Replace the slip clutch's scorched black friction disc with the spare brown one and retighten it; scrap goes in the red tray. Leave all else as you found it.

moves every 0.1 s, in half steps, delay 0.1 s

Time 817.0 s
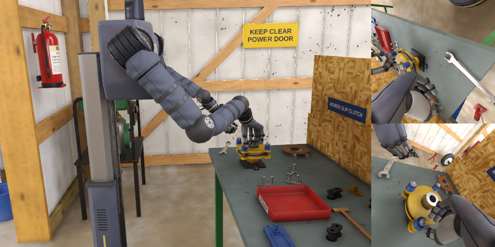C514 R569610588500600500566500575018t515530625i521563625m504563625r488564622l473566609e512567501 L558609655572555541491448585018t515469624i521437625m504437625r488436621l472435609e465532691

L521482471476474511500
L523482471475474509500
L523484471477472509500
L521484471478472511500
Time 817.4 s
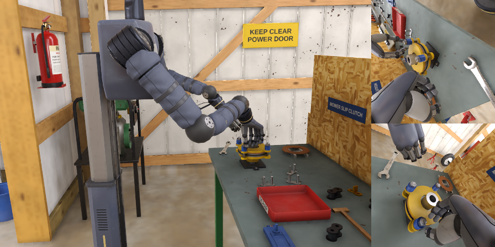C514 R569610588500600500566500575018t515530625i521563625m504563625r488564622l473566609e512567501 L563606648557569544474464590018t515469624i521437625m504437625r488436621l472435609e468539688

L523484473478472511500
L525486472477472509500
L525488472477474509500
L525490472478474511500
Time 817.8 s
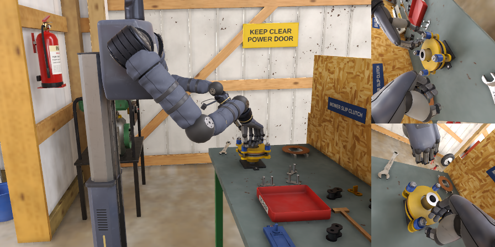C514 R569610588500600500566500575018t515530625i521563625m504563625r488564622l473566609e512567501 L568603642542581542457477587018t515469624i521437625m504437625r488436621l472435609e472548683

L527490472478472511500
L531490471477472509500
L533494473477472509500
L533496473478474511500
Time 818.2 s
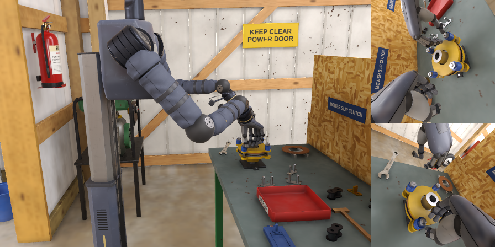C514 R569610588500600500566500575018t515530625i521563625m504563625r488564622l473566609e512567501 L573601635527590534441487580018t515469624i521437625m504437625r488436621l472435609e478555676

L534500475478474511500
L536502478477472509500
L541506479477472509500
L543508479477472509500
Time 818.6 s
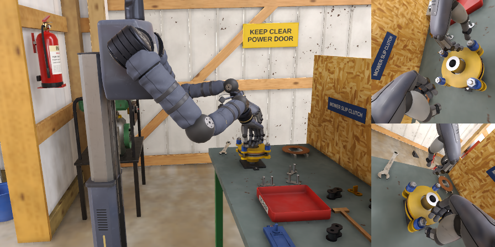C514 R569610588500600500566500575018t515530625i521563625m504563625r488564622l473566609e512567501 L580601629513597522426495567018t515469624i521437625m504437625r488436621l472435609e486561668

L544510476477472509500
L542510477479474508500
L535508480483480508500
L525506484487484507500
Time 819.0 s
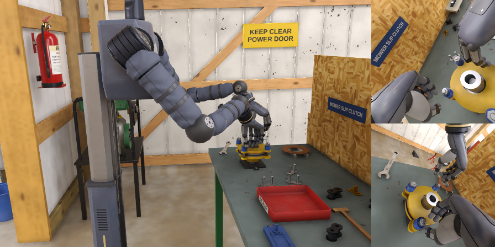C514 R569610588500600500566500575018t515530625i521563625m504563625r488564622l473566609e512567501 L589604624503600507414499551018t515469624i521437625m504437625r488436621l472435609e494566659

L513514493
L504522499498498498500
L498528500
R498500498 L494524493
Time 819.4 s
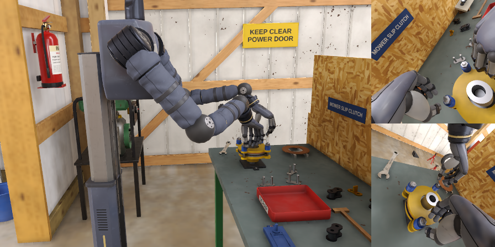C514 R569610588500600500566500575018t515530625i521563625m504563625r488564622l473566609e512567501 L593607622500600500411500545018t515469624i521437625m504437625r488436621l472435609e496567656

R487500486 L479514457
R475500477 L462504426
R460500496 L450500437
R448500523 L451500471t508495500e463516498
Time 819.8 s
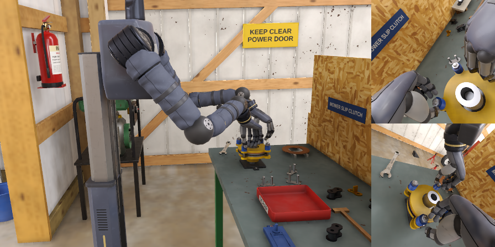C514 R567610587500600500566500575018t515530625i521563625m504563625r488564622l473566609e511569498 L590610617500600501410500545021t508473624i521437625m504437625r488436621l472435609e493570653

R442502543 L480498521t502498500
R447504552i501489498 L507498554
R477504546m502491497 L523498569t499500500
R517506525i500499500m501493498r501497499 L528500568500498502500r499504499
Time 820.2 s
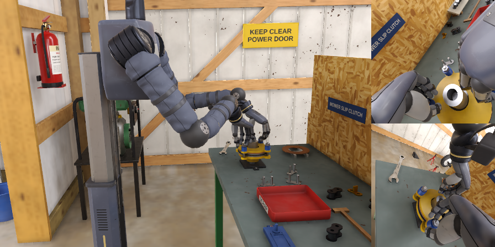C514 R558609592501600500567499575020t515530625i521564625m503568627r487566622l473566609e507571502 L585610614501600500411500545019t516469624i521437625m504434626r488433622l472435609e489571654

R556504482m500499500 L534504538m499508498r500501500
R571500448 L535504503i499508498
R537500443 L507502447m500501500
R500500453t493504499m500501500 L473498418i500501500
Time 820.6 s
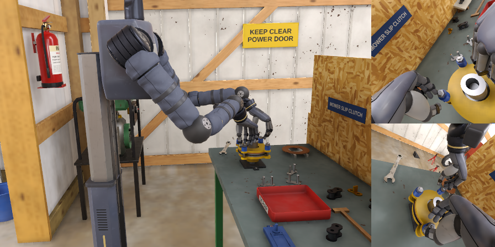C514 R566610591500600500566500575021t522527625i521563625m504562625r488564621l473566609e511568503 L591610622500600500410500544017t515469624i521436625m504438625r488436622l472435609e494568655

R462500494t497503499 L452500436t502499500
R448498525t499501500 L452500477t505495500m500499500
R440502547 L479498525
R442504557i501489498 L508498556
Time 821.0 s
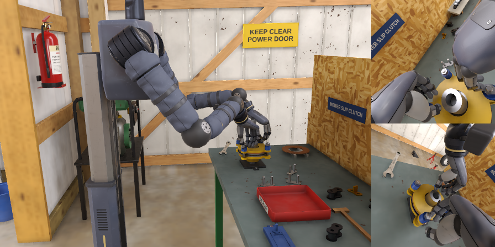C514 R564610586501600500567499574021t515531624i520569627m504563625r488564621l473566609e508570499 L585610610500600501410499544018t514470625i521437625m504438626r488436622l472435609e490572653

R472504551i500490498m502493498 L523500569
R516504525i500498500m501493498 L528500566r500504499
R556500484i500501500m500498499r500497500 L532504536m500506498
R571500450 L537504511
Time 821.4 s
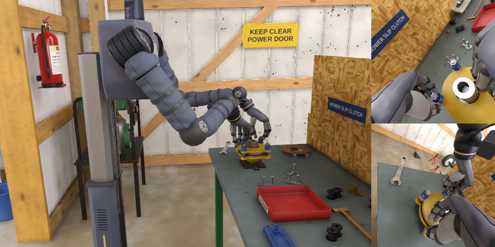C514 R559610595501600500566500575016t514531625i521561625m504563625r488564621l473566609e508571506 L588610620500600499411500545021t515469625i522431627m504435626r488436622l472435609e492568657

R550500457m500501500 L527502490i500504499m500501500
Li500501499
hold
Rr500501500 Li500499500
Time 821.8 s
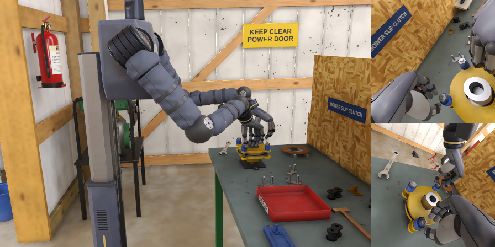C514 R569610588500600500566500575018t515530625i521563625m504563625r487563622l473566609e512568502 L593610621499600500410499544017t515469625i521438625m504437625r488437622l472435609e496568655

hold
hold
hold
R500500500 L502500500
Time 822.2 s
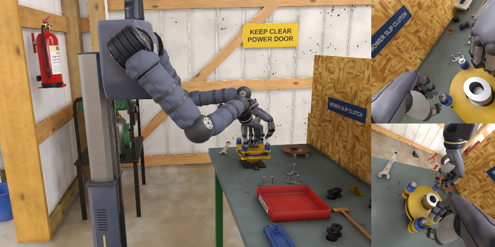C514 R569610588500600500566500575017t515530625i521563625m504563625r487564622l473566609e512568502 L592610622500600500410500544017t515469625i521437625m504437625r488437622l472435609e496568655

R498500500
hold
hold
hold
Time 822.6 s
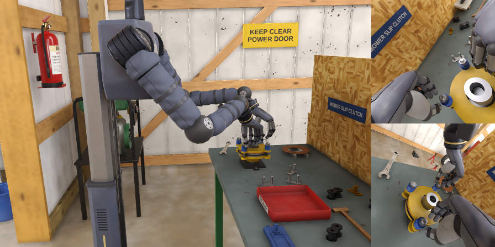C514 R569610588500600500566500575017t515530625i521563625m504563625r487564622l473566609e511568502 L593610622500600500410500544017t515469625i521437625m504437625r488437622l472435609e496568655

R489500486e498502480 L481500457
R475500477 L459500423
R458500496 L448500435
R448500523 L451500471t507495499
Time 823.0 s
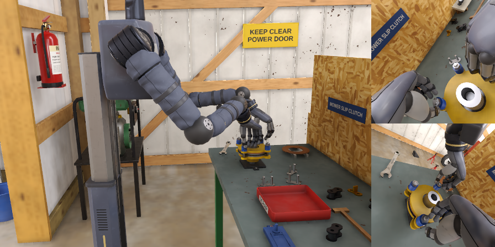C514 R567610587500600500566500575017t515530625i521563625m504563625r487564622l473566609e511569499 L590610617500600501410500544021t509473625i521437625m504437625r488437622l472435609e494570653

R442502543 L480500521t501499499
R446502552i501490498 L507500552
R476504544i500494499m502490498 L522500567
R517502525i500499500r501494499 L527500570m500502499r500505499
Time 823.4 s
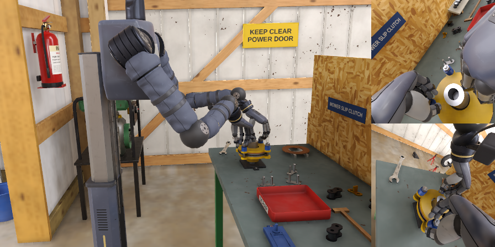C514 R558610592501600500567499575020t515530625i521564625m504567626r486569623l473566609e507571503 L585610614500600500411500545019t515469624i521437625m504435626r488433623l472435609e490570655

R558500484m500499500r501496499 L532504536m500506498r500501500
R571500448i500501500 L533506501i499508499m500502499
R539500443i500501500r500500499 L507502447r500499500
R500502453t493503499r500501500 L473500418i500501500m500499500
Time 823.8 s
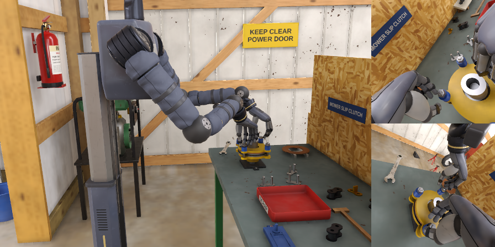C514 R565610592500600500566500575020t522528625i521562625m504562625r488563622l473566609e511569503 L591610622500600500410500544018t515469624i521436625m504437625r488437622l472435609e494568656

R462500494t497503499 L452498438
R448498525 L452498477i500499500
R440502547 L481498524
R444502555i501489498 L507500554
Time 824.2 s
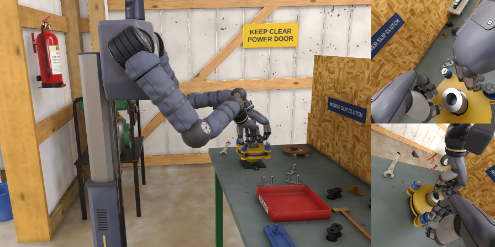C514 R564610586501600500567499574021t515531624i520570627m504563625r488564621l473566609e508571500 L585610610500600501410499544018t515470624i521438625m504437625r488436622l472435609e490571654

R473504547t501499500i500493499e502496530 L523500569r500503499
R517502525i500499500m501495498r501495499e530476516 L528500568r500505499
R558500484e546466486 L532504536m500506499r500501500
R569500449m499500500r500499500e537472462 L533506501i498508498
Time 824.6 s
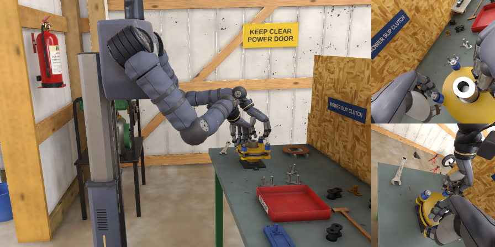C514 R559610595501600500566500575017t515531624i521562625m504563625r488564622l473566609e509569505 L587610621500600500411500545022t515470624i522430627m504435625r488436622l472435609e492568657

R537500443m500501501 L507504447m500501500
R500498453t493504499 L473498420i500501500e487526468
R462498494 L452498438
R448498525t499501500 L452498475t505495500
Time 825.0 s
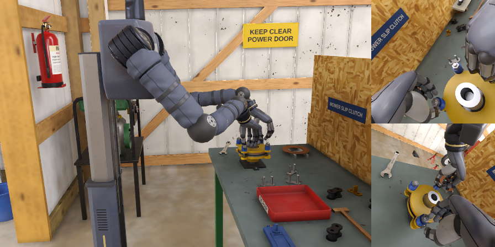C514 R566610586500600500566500575019t516529624i521563625m504563626r488564622l473566609e513567497 L589610615499600500410499544022t511474624i521438625m504437625r488437622l472435609e493570653

R441500549 L479498525
R444502555i501489498 L506500556
R473504547i500493498m501492497 L523500569
R517502523i500499500m500495498 L528500568r500505498
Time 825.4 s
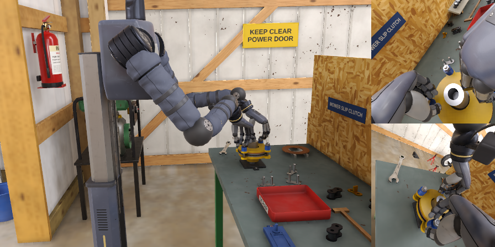C514 R558609592501600500567499574020t515530624i521564625m504567627r487568623l473566609e510569501 L585610614500600500411500545019t515469624i521437625m505434626r488432623l472435609e490570655

R558498484m500499499r500497499 L532504536m499506499r500501499
R569500451 L533506503
R538500445 L508504449i499504499m500501500
R499498455 L475500419i500501500m500499500
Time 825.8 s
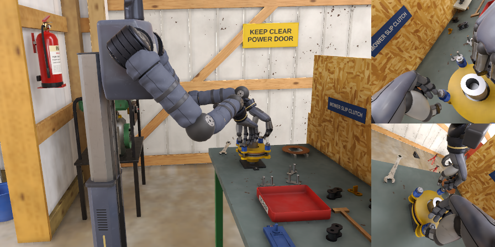C514 R565610591500600500566500575021t521527625i521563625m504563625r487563621l473566609e513567502 L591610622500600500410500544017t515469624i521437626m504438625r488437621l472435609e494568656

R460498494 L452498438
R448500523 L452498475i500499500
R440502547 L479498525
R446502552i500489498 L506500556
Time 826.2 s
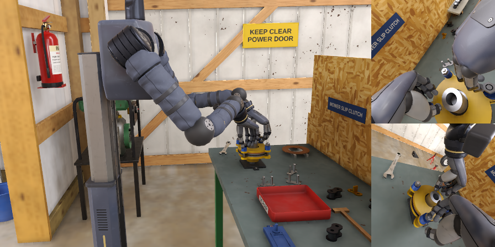C514 R563609587501600501567499575023t515530625i521572627m504563625r487563621l473566609e511568498 L584610610500600501410499544018t515470625i521437626m504437625r488436621l472435609e490571654

R475502546m501492499 L523500569r500503500
R517502525i500499500m500495499 L530502567r500505499
R556500484i500501500m500499500r501496499e527478494 L534504538m500508498r500501500
R569500449r500499500 L533504503i499507499
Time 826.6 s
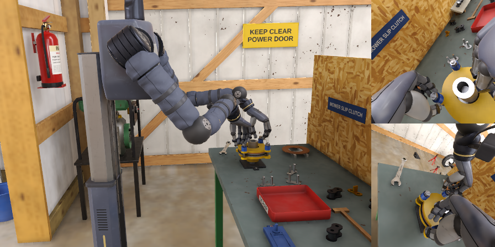C514 R558609595500600500566500575017t515530624i521562625m504563625r487565622l473566609e511569504 L587610619500600499411500545022t515469625i522433626m504432627r488436622l472435609e492568657

R537500443 L506502450m500501500
R500500453r500501500 L473498420i500501500
R462498494 L452498436t501499500m500499500
R448498525 L452498477
